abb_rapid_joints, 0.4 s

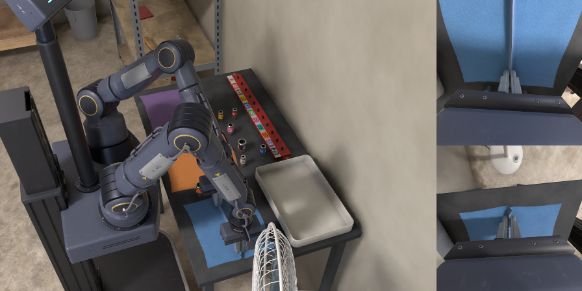R joints 5 31 -24 119 -16 24 79, 358 -344 13, 0 -1 -100, -100 1 0, 5. L joints -39 65 12 90 -36 46 -14, 355 -151 13, 0 0 -100, -100 0 0, 3. Torso joints 504. Base. Camera 44 -1061 1225, 23 67 -70, 94 -33 0
T_ROB_R: MoveAbsJ [5.3,30.9,-24.0,119.3,-15.8,23.9,79.1], vmax, fine, tool0;
T_ROB_R: g_MoveTo 5.1;
T_ROB_L: MoveAbsJ [-39.3,65.3,12.0,90.5,-35.9,45.6,-14.3], vmax, fine, tool0;
T_ROB_L: g_MoveTo 2.9;
Set_torso [504.3];
Set_base [0.0,0.0,0.0];

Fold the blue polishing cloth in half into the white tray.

T_ROB_R: MoveAbsJ [5.0,30.5,-24.1,119.4,-15.8,24.3,79.1], vmax, fine, tool0;
T_ROB_R: g_MoveTo 6.7;
T_ROB_L: MoveAbsJ [-39.3,65.1,12.0,90.7,-35.8,45.7,-14.4], vmax, fine, tool0;
T_ROB_L: g_MoveTo 0.0;
Set_base [0.1,-0.1,0.0];
